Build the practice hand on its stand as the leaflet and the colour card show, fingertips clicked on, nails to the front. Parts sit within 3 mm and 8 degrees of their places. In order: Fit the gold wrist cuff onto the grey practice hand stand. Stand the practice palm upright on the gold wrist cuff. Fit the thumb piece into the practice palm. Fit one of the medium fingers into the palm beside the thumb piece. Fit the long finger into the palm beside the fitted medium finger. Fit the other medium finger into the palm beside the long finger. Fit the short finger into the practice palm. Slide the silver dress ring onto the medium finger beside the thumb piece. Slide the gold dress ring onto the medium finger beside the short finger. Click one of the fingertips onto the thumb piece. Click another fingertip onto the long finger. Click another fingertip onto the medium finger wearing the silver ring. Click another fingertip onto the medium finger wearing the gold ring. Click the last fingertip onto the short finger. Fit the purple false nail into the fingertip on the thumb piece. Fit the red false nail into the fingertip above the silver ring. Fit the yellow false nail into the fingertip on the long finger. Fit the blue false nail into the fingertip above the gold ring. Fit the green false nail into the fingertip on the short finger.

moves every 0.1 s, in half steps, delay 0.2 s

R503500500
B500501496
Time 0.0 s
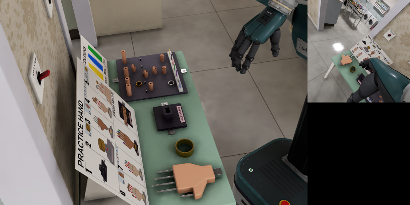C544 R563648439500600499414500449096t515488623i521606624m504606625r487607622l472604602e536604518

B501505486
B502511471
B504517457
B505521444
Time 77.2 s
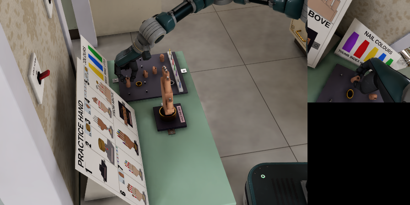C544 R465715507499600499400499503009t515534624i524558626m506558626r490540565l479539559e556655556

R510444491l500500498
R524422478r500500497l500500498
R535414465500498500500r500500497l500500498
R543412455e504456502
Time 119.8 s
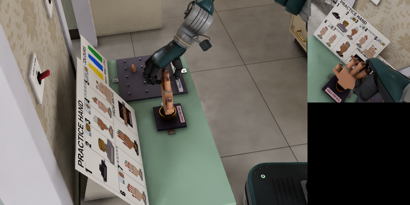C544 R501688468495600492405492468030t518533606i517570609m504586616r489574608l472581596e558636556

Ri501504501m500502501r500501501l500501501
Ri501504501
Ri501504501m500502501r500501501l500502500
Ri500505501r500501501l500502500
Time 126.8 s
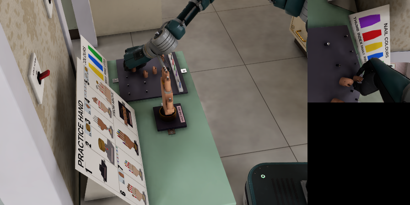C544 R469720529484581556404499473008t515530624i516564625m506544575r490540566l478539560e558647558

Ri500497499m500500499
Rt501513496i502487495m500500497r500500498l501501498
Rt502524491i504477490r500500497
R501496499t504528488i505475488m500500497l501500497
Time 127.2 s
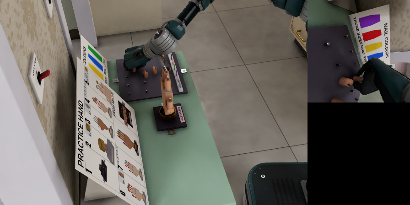C544 R469720529484581556404499473006t515532624i516561626m506544575r490540566l478539560e558647558

R503474497t504528488i505475488m500500497r500500497l501500497
R503444494m500500497r500500497
R509418481m500500497r500500497l500500498
R518406464500502500500m500500497r500500497l500500498e503452494
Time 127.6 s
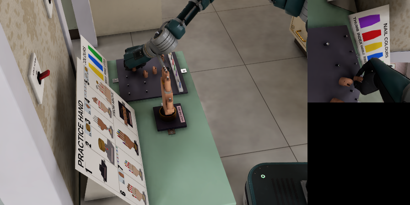C544 R469719529484581556404499473002t514534624i516558624m506544571r490540563l479539557e558646559

R525408444500506500500e497448481
R531416428500506500500m500500497r500501497l500501498
R535426419500506500500
R535430417500506500500m500500497l500501498
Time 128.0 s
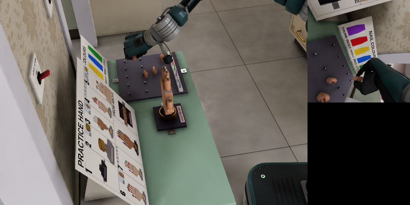C544 R472701523484581556403498475002t514534624i516558624m506544567r491540560l479540554e560637558

R535430417501508499500t505527488m500500497r499501498l500501498
R536430415501508499500e484458447
R537430417500508500500e487456444
R537430417500506500500m500501499r500502499e488458443
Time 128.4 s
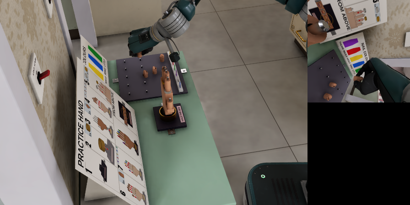C544 R479687507487581557402498479002t514534624i516558624m507544564r490541557l479541552e557630550

R536430418500506500500e488460437
R536430415500506500500
R536430415500508500500
R537430417501508499500
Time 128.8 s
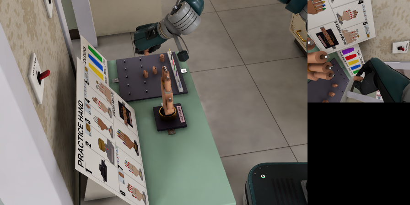C544 R486674492489581557401498483002t514534623i516558624m507545563r490542556l478541551e554620539

R536430418501506499500
R536432415500506500500e505464422
R538436414500506500500e509466418
R539444412500508500500e509472413
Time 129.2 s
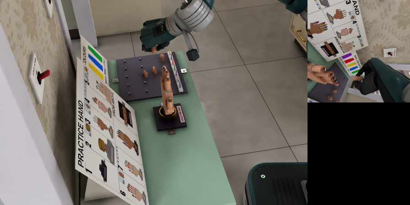C544 R494658473492581558401499488003t514534623i516558624m507545562r490543556l478541551e553613524

R535490419500506500500
R528542433500506500500
R519588455e470556462
R510604475e465570480
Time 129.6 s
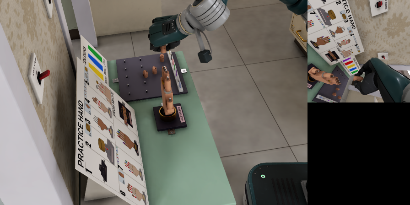C544 R501648456495582558400499493003t514534623i516558624m507545562r490543556l478541551e555608508

R506612486e465576491
R506608492t506527489i505475489e468582494
R506592495e475570496
R503570497e482560498
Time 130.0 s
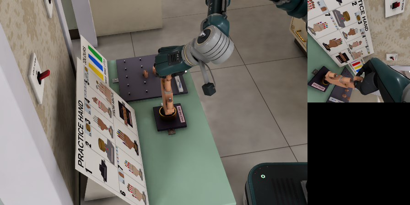C544 R503666449496581558400499495003t514534623i516558624m507545562r490543556l478541551e549620502

R501540499
hold
hold
hold
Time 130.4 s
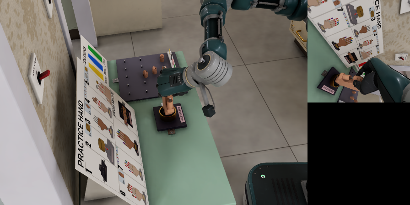C544 R504684448497581558400499495003t516535624i516559625m507545562r490543556l478541551e545632502

R503500500
hold
R503502500
R503504500500500503500
R503506500
R503508500e496518501
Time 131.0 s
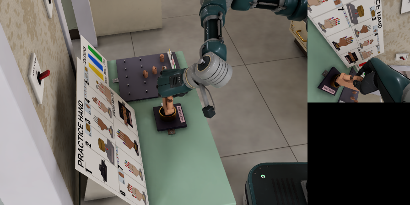C544 R504684448496581558400499495003t516535624i516559625m507545562r490543556l478541551e545632502

R501508499500504500500e494526497
R501508499500514500500e495530486
R500504497500518500500t503526489i505474488e498520480
hold
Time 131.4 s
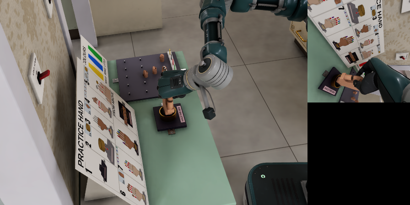C544 R504686449496581558400498495002t516535624i516559625m507545562r490543556l478541551e544635502

R503500497500504500500
hold
hold
hold
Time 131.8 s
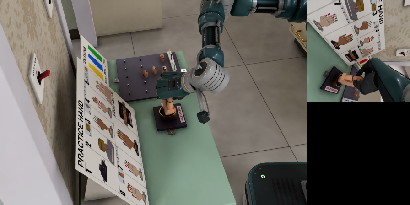C544 R504687448501581558400499504002t516535624i516559625m507545562r490543556l478541551e544638500

R503500500500496500500
R503504500500494500500
R501508501
R501512499
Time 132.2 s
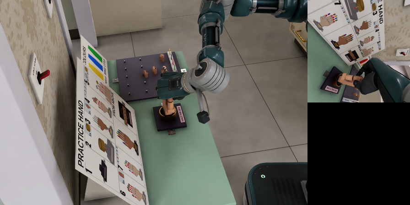C544 R504687448501582558400499503002t516535624i516559625m507545562r490543556l478541551e544638500

R501512499
R501514499
R501512501
hold
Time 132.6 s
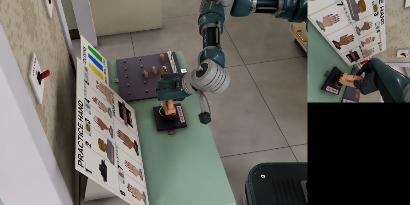C544 R504688448500582558400498502002t515535623i516559625m507545562r490543556l478541551e544638501

hold
R500500500500500500500
hold
hold
hold
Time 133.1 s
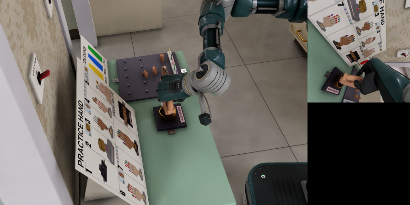C544 R504688448499582558400498502002t515535623i516559625m507545562r490543556l478541551e544639500

hold
R503500500
hold
R501500499
hold
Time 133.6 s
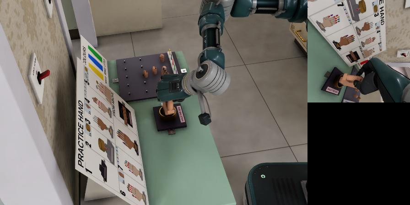C544 R504688448499582558400498502002t515535624i516559625m507545562r490543556l478541551e544639500

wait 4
Rt503523491i505476489
Rt501511496i502489496
Rt500500499i500501500
Rt500499500
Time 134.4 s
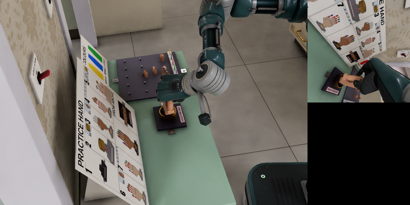C544 R504688448499582558400498502003t515535624i516559625m507545562r490543556l478541551e544639500

Rt500499500i500502500
Rt501499500i500502500
R503498500t501497500i500504500
Rt500495500i499504500m500499505r500498504l500500503
Rt499496500m500499504r500499504l500499503
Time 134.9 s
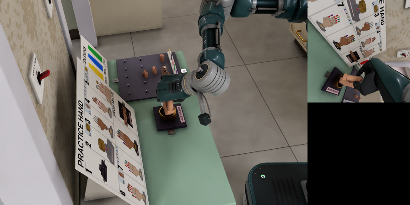C544 R504688448499582558400498502007t515532624i516562625m507545562r490543556l478541551e544639500

Rm500499508r500498507l501498506
Rm500500505
R503482500m500500503r500500504l500500503
R504456504t500500501m500500502r500500502l500500502
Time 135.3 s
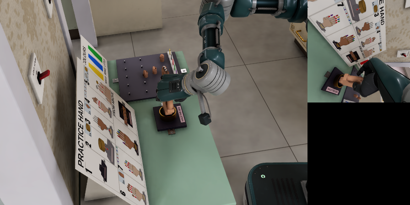C544 R504688448500582558400498502013t515527624i515566625m507544567r490541560l478540555e544639500

R502424511500502500500m500500502r500500502l500500502
R502402517499506499500e512444513
R499398534494514503500m499500502r500500501e522418524
R496410555491522505500m499500502e530406538
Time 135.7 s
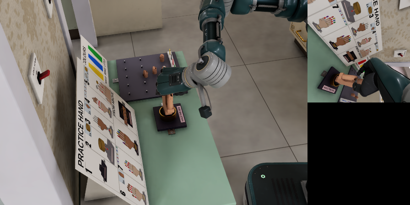C544 R504680449500582558400498502013t515527624i515566625m507543571r490541565l479539559e544635501

R497450576488528508500e532418552
R496494588487532509500e529438558
R495528592485536511500m500500501e523460560
R493540593485536511500e512488563
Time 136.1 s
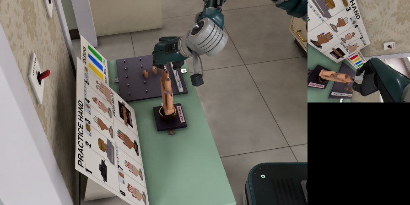C544 R503663459505585553401496516013t515527625i515566625m506543573r490541565l479539559e550617509

R495546592485536511500e503512568
R495548592487536512500e507510564
R495548592487536512500e512506560
R496546590487534512500e512512563
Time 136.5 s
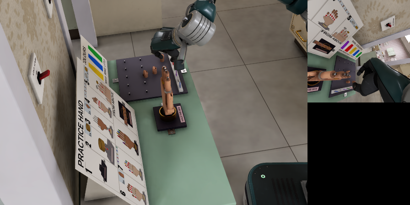C544 R502671478510591541409492540012t515527625i515566625m506543574r490541565l479539559e553613522

R498548589487534512500e509524565
R496548590487536512500
R496548590487536512500
R496548590487536512500
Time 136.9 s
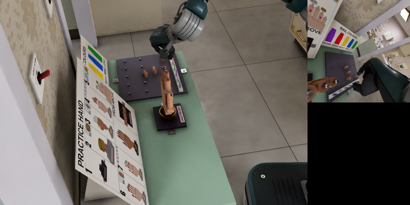C544 R501681496511595529423490563012t515527625i515566625m506543574r490541565l479539559e555616536

R498548592487534512500e520532563
R498548592487534512500
R498546589487536512500
R498548589487536512500
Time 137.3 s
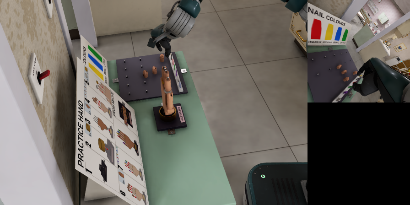C544 R500690513509598518440491579012t515527625i515566625m506543574r490541565l479539559e559623549

R496548590487536512500
R498548589487534512500
R499550569490526509500
R501550543494516505500
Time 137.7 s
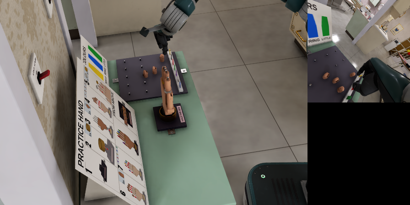C544 R499701532504600507462495593012t515527625i515566625m506543574r490541565l479539559e564631561

R501536518498508504500
hold
hold
R503498497
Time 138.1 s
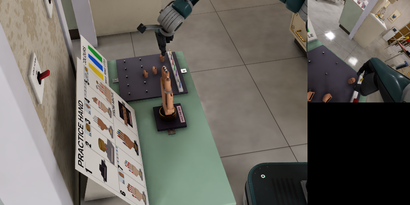C544 R498712544499600499479500598012t515527625i515566625m506543574r490541565l479539559e567637567

hold
R502512496
R499528493500498497500
R499538493
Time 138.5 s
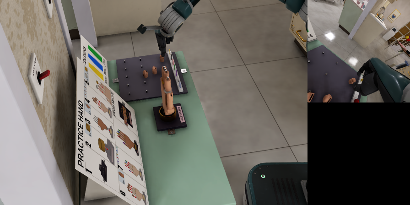C544 R498712544498600500479500598012t515527625i515566625m506543574r490541565l479539559e567637567

R500538494
R503526497
hold
R501500499
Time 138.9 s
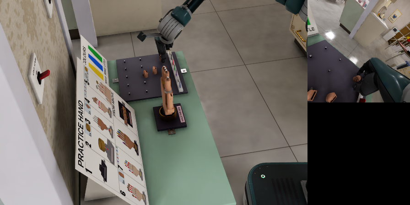C544 R497719544500600500478500598012t515527625i515566625m506543574r490541565l479539559e565641565

hold
Rt500502500
Rt500506500i500496500
hold
Rt500506500i500496500
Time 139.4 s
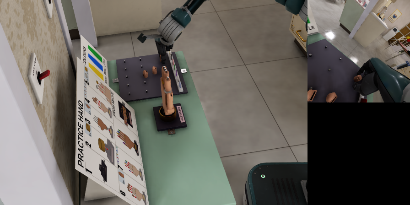C544 R498721544500600500478500598011t515528625i515566625m506543574r490541565l479539559e565641565

Rt500505500i500495500
Rt500505500
Rt501508498i501493498
Rt502519493i503483493m500500497r500500498l500500498
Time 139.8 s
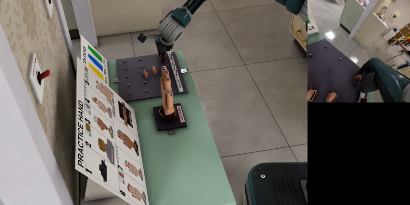C544 R498721544500600500478500598004t515534625i515562626m506543574r490541565l479539559e565641565

R501498499t503528487i505473488r500500497
R502478493500496500500t503528486i505473487m500500497l501500497
R503450486500490500500t504529487i505472487m500500497r500500497e508474503
R504440472500480500500t505528488m500500497r500500497l501501498e511466503
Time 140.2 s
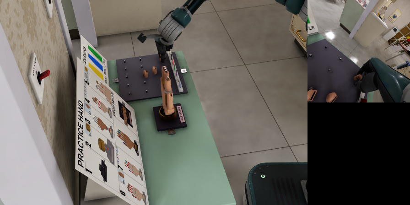C544 R498720544500600500478500598001t514537624i516561625m506543572r490541563l478539558e565641565

R506450456500470500500m500500497l501501498
R505462446500462500500t507528488m500500497r500500497l500500498
R504464442500460500500m500500497l500500498
R505464444500460500500
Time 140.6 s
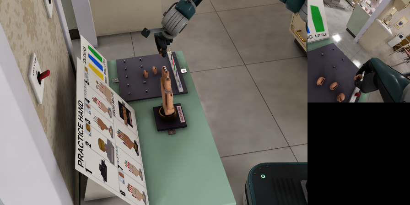C544 R498710537500600499462500593000t512537624i517561625m506544568r490541560l479540555e566636566

R505464444500460500500t507528487m500500497r500501498l500501498
R504464445500460500500e504476496
R504464445500460500500e504478496
R505462444500460500500t507528487m500501499r499501499l500501499e506484500
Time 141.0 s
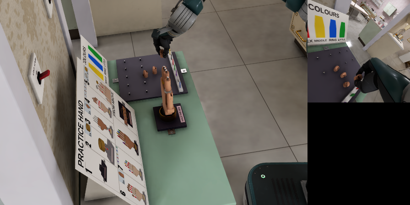C544 R499703526500600500438500578000t513537624i517561625m506544565r490541558l479541552e568632566

R505464444500460500500e504486499
R505464444500460500500
R504464442500460500500
R505462444499462501500
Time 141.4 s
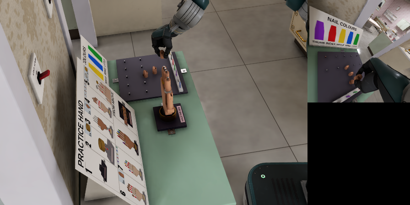C544 R499695515500600500418500557001t514537624i517561625m506544563r490542557l478542551e568628565

R505464444499462501500
R505464444500460500500t507528487r500501499
R504464445500460500500e500488494
R504464445500460500500e500484492
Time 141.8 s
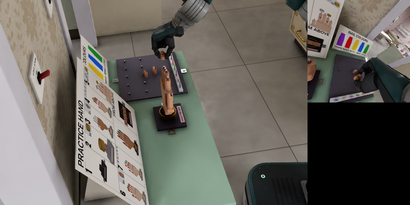C544 R500688503499600500405499532001t514537624i517561625m506545563r490542556l478542551e569625564

R505464444500460500500
R505464444500460500500
R505464444500460500500
R505464444499460501500
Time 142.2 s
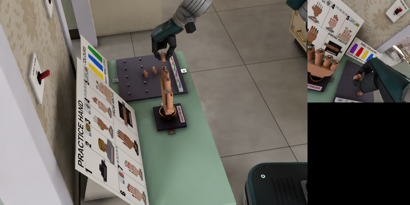C544 R500681492499600500400499504001t518537624i516561625m506545563r490543556l478542551e568622562

R504464442499462501500
R504464445500462500500
R505464444500460500500t503528487e488492481
R505464444500460500500e488492481
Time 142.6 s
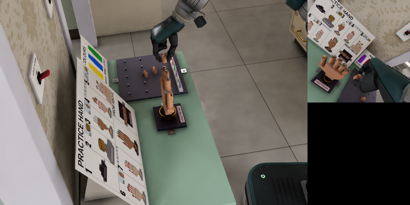C544 R501673481498600500403498476001t518537624i516561625m506545563r490543556l478542551e567621560

R505464444500460500500e485496478
R505464444500460500500
R504466445500462500500t502528488
R503484453500468500500
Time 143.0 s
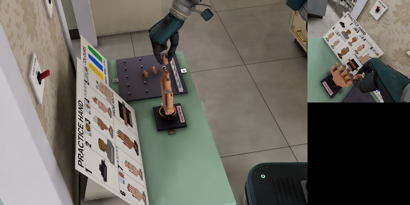C544 R502666470498600500414499449001t518537624i516561625m506545563r490543556l478542551e564619555

R503510468500478500500
R504518483499488501500
hold
hold
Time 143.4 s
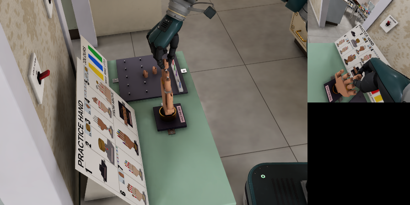C544 R502664462498600500425499434001t517537624i516561625m506545563r490543556l478542551e560621550

hold
hold
R501500499
R503502500500500506500
R506504500501500507500
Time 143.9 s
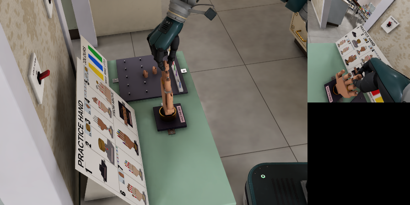C544 R502665462498600499426498433001t517536624i516561625m506545563r490543556l478542551e560622551

R504506499
R503506497
R500508497
R501506499500504500500t502528487
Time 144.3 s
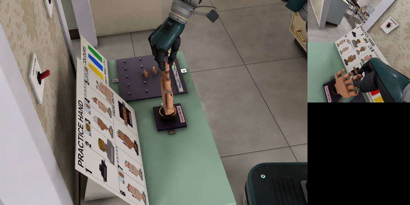C544 R502666462495600500426496433001t517536624i516561625m506545563r490543556l478542551e560622551

R501504499500510500500
R503502497500510500500
R503500497
hold
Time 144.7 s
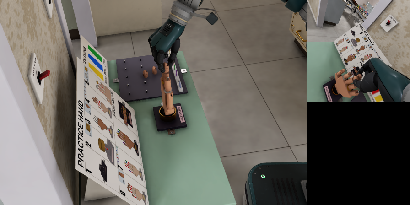C544 R502667462495600500423496436001t516537624i516561625m506545563r490543556l478542551e560622551

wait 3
R503500497
hold
hold
R503504497500506500500e503492497
R503508497500510500500
R503508497500508500500
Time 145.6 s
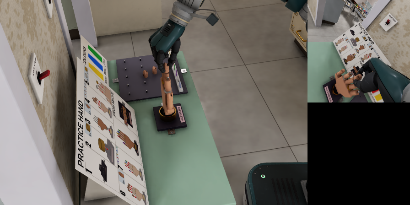C544 R502667462495600500423496437001t516537624i516561625m506545563r490543556l478542551e560622551

R503510497
R503510497
R501512499
R501512499
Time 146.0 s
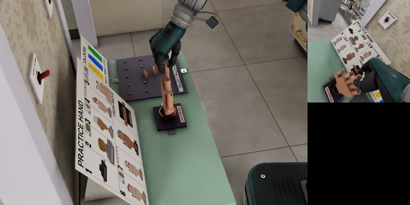C544 R502669462495600500420496441001t516537624i516561625m506545563r490543556l478542551e560621551

hold
hold
R501500499500500500500
hold
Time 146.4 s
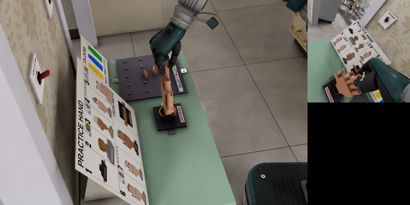C544 R502669462495600499420495441001t516537624i516561625m506545563r490543556l478542551e560621551

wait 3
R501500499
hold
hold
R503500497
Rt503521492i503478491
Rt501507498i501492498
Rt500499500i501500500
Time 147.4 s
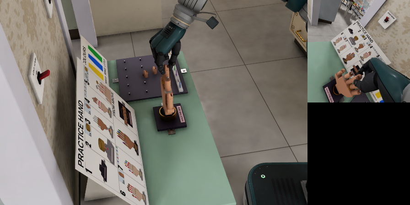C544 R502669462495600499420495441001t516537624i516561625m506545563r490543556l478542551e560621551

Rt500499500i501501500
Rt500499500i500502500
Rt501498500i500502500
Rt501494500i500505500m500500502r500499501l500499501
Rt500493500i499505500m500499505r500499502l500500503
Ri499502500m500500506r500498506l501498505
